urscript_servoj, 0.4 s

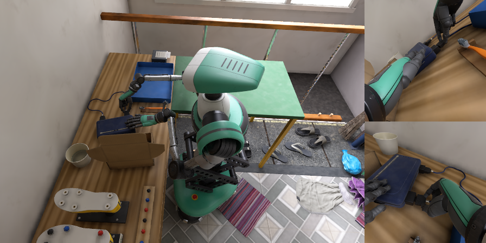R joints 13 47 -3 106 67 -61 17, 513 -264 28, -3 48 -88, 100 7 0, 4, tips 11 37 123, 15 68 125, 6 44 64, -9 41 57, -21 40 52. L joints 41 2 -80 102 -26 -91 76, 415 -148 0, 38 -3 -93, -93 5 -38, 30, tips 56 -104 74, 26 -143 97, 3 -153 101, -19 -145 97, -40 -123 85. Torso joints 219. Base. Camera 281 668 1094, -8 -61 -79, -99 9 3
servoj([0.2243, 0.8149, -0.0458, 1.8531, 1.1656, -1.0676, 0.2893]) # right
rq_move(244) # right
set_thumb([0.011, 0.037, 0.123]) # right
set_index([0.015, 0.068, 0.125]) # right
set_middle([0.006, 0.044, 0.064]) # right
set_ring([-0.009, 0.041, 0.057]) # right
set_little([-0.021, 0.040, 0.052]) # right
servoj([0.7133, 0.0340, -1.4001, 1.7717, -0.4461, -1.5922, 1.3251]) # left
rq_move(176) # left
set_thumb([0.056, -0.104, 0.074]) # left
set_index([0.026, -0.143, 0.097]) # left
set_middle([0.003, -0.153, 0.101]) # left
set_ring([-0.019, -0.145, 0.097]) # left
set_little([-0.040, -0.123, 0.085]) # left
set_torso([0.219])
set_base([0.000, 0.000, 0.0000])

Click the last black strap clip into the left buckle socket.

servoj([0.2013, 0.8074, -0.0505, 1.8906, 1.1463, -1.0595, 0.3255]) # right
rq_move(255) # right
set_thumb([0.017, 0.058, 0.115]) # right
set_index([0.019, 0.041, 0.116]) # right
set_middle([0.006, 0.045, 0.063]) # right
set_ring([-0.010, 0.042, 0.056]) # right
set_little([-0.021, 0.041, 0.051]) # right
servoj([0.6986, 0.0333, -1.3651, 1.7488, -0.3447, -1.5812, 1.2902]) # left
rq_move(215) # left
set_index([0.028, -0.131, 0.109]) # left
set_middle([0.005, -0.127, 0.122]) # left
set_ring([-0.016, -0.131, 0.110]) # left
set_torso([0.218])
set_base([0.000, 0.000, 0.0003])
